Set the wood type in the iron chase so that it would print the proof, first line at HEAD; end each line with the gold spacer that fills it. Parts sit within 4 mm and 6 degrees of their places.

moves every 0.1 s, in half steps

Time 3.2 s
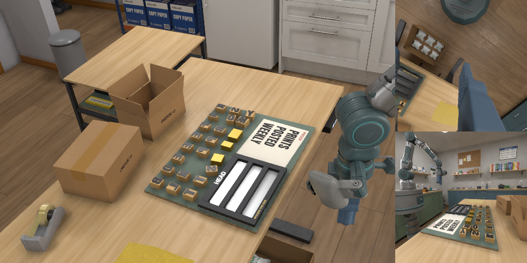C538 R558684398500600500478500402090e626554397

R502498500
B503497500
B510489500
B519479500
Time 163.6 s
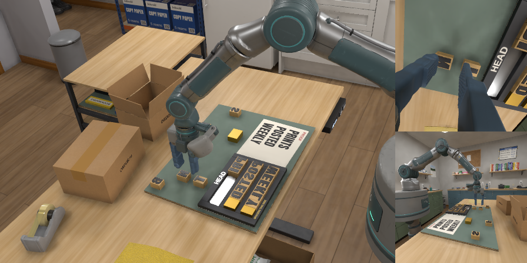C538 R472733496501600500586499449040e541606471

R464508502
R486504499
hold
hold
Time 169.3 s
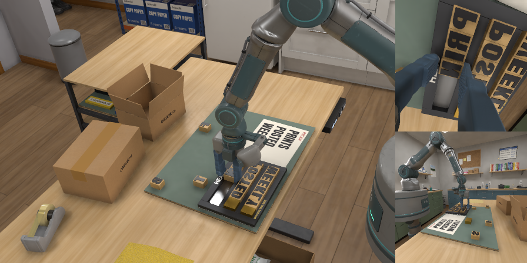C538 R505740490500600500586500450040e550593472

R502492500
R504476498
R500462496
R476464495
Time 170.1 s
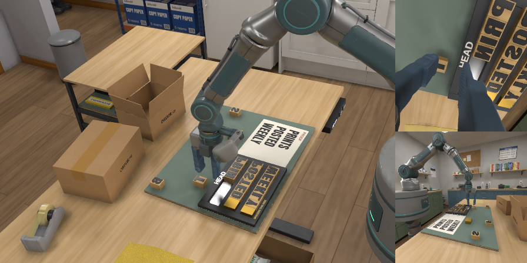C538 R488733489500600500586500450040e547595468

R442508495
R470506498
hold
hold
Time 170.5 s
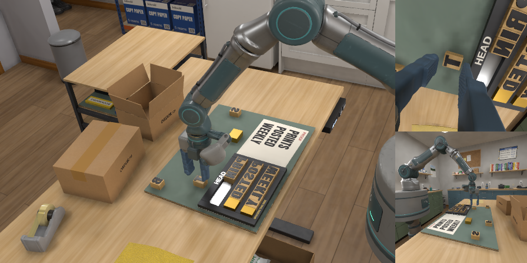C538 R482734489500600500586500450040e543600468

R502498498
hold
hold
R502512500
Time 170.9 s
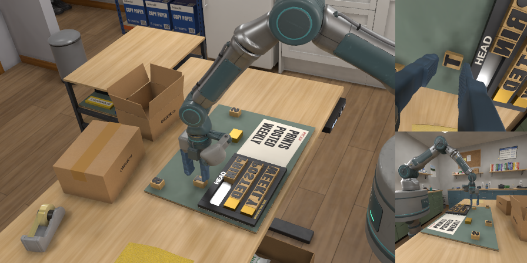C538 R482735488500600500586500450040e543600468

R502524500
R502530500
R502526498
R502518498
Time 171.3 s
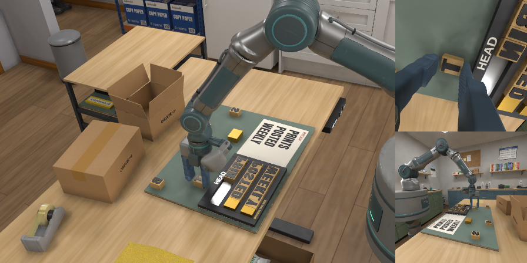C538 R481741488500600500586500450040e541604468

R502510498
R502504500
hold
hold
hold
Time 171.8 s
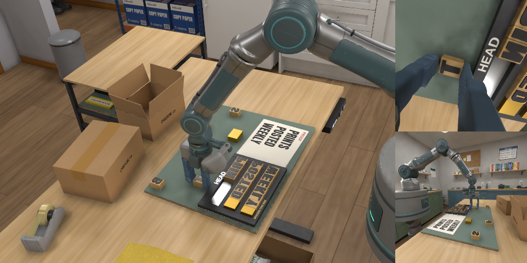C538 R481742489500600500586500450040e540605469

R502496498500498500489
hold
R502498500500500500500
R502498500
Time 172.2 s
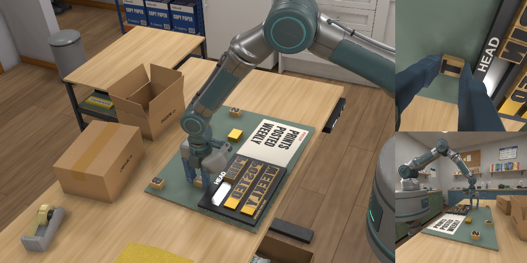C538 R482742489500600500587500450035e540605469

R502482500
R502456500
R524444493500500500490
R565458482
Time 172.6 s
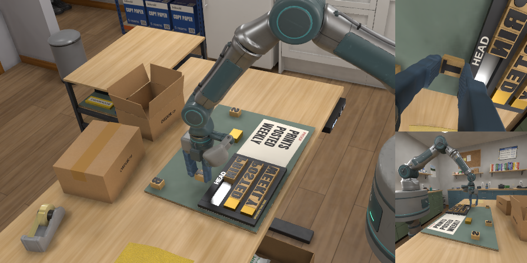C538 R485734488500600500587500450035e543600468

R591480477
R593498479
R569506484
R534504490
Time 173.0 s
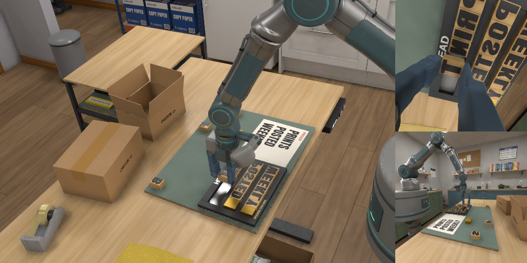C538 R501734484500600500587500450035e550590467

hold
hold
hold
R502508498
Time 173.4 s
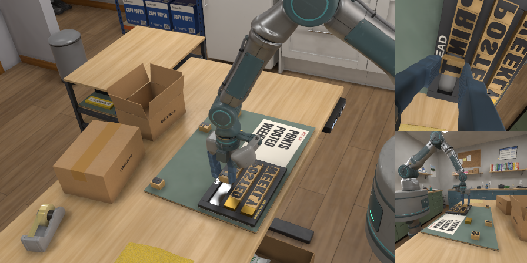C538 R501734483500600500587500450035e550590466

R502520498
R500524498
R500518500500502502500
R502510502
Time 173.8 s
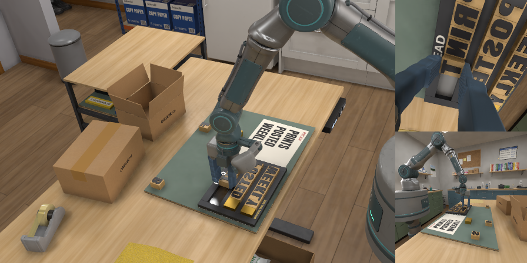C538 R501739483499600500586501450035e548593467

R506506506500500500500
hold
hold
R502498500
hold
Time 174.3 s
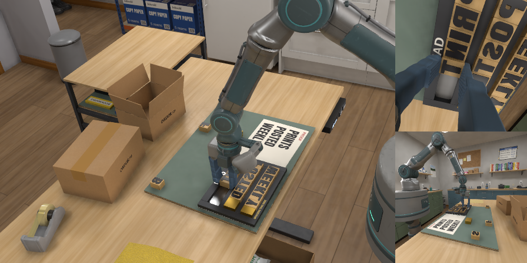C538 R502740484500600500586500450035e548593468

R502498500500500500510
R502498500500500500505
hold
hold
R502496500
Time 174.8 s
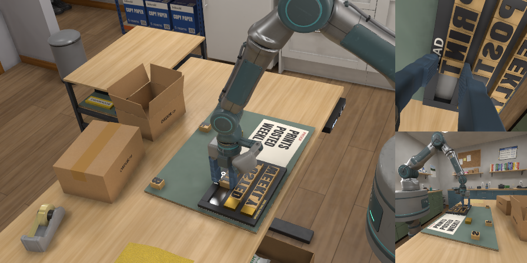C538 R502740484500600500586500450040e548594468

R502494500
R502490500
R504476498
R506462502
